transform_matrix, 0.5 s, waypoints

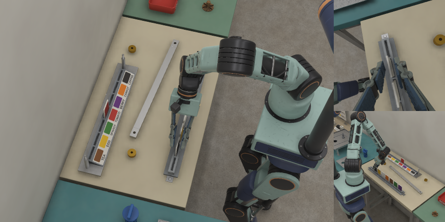R 337 187 931, -5 50 -87, 100 10 0, 23. Base. Camera 122 1053 2585, 15 -50 -85, -94 -33 3
matrix: -0.084 0.995 -0.049 0.337 0.863 0.098 0.495 0.187 0.498 -0.001 -0.867 0.931; gripper: 0.023
base: 0.000 0.000 0.000

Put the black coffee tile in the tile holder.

matrix: -0.075 0.996 -0.044 0.337 0.859 0.087 0.505 0.187 0.507 0.000 -0.862 0.923; gripper: 0.000
